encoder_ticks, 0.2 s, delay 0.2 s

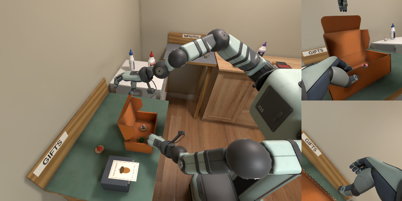R joints 122 6 54 64 50 17 -21, 730 -98 301, 45 -7 -89, 88 -14 45, 55, tips 13 5 104, 18 73 106, 4 73 105, -10 74 102. L joints 103 10 21 88 -33 23 -16, 586 -23 59, 9 -70 -70, -95 15 -28, 0, tips 14 -33 103, 15 -44 105, 4 -42 104, -11 -39 102. Torso joints 727. Base. Camera 592 435 714, 2 -75 -67, -100 -3 1
3441,2116,2659,2778,2615,2240,1808,55,13,5,104,18,73,106,4,73,105,-10,74,102,3219,2157,2285,3045,1674,2311,1872,0,14,-33,103,15,-44,105,4,-42,104,-11,-39,102,727,0,0,2048

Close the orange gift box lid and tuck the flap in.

3367,2043,2640,2572,2593,2121,1737,55,13,6,105,18,72,105,3,73,105,-10,73,102,3221,2157,2286,3049,1674,2314,1870,0,11,-50,95,17,-30,99,4,-39,102,-10,-36,101,727,0,0,2048
